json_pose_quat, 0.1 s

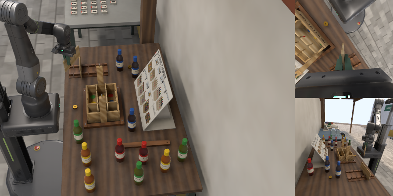R 239 223 225, 0 1 -100, -86 50 0, 5. Base. Camera 438 -1366 1500, 13 69 -71, 99 -14 4
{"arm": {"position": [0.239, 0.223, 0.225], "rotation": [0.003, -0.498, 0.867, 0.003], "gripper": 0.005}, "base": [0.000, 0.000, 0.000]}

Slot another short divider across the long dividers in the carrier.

{"arm": {"position": [0.255, 0.198, 0.253], "rotation": [0.001, -0.425, 0.905, -0.001], "gripper": 0.000}}
